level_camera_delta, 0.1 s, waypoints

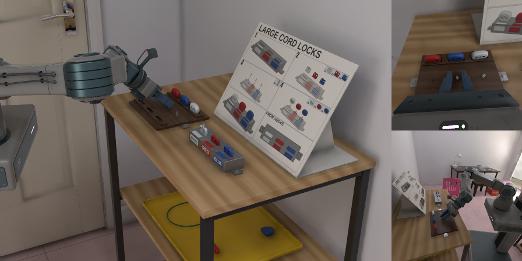R -90 675 1560, 64 69 33, 46 0 -89, 22. Camera 1559, 0 44 90, 100 1 0

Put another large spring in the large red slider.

R499500500500500500478
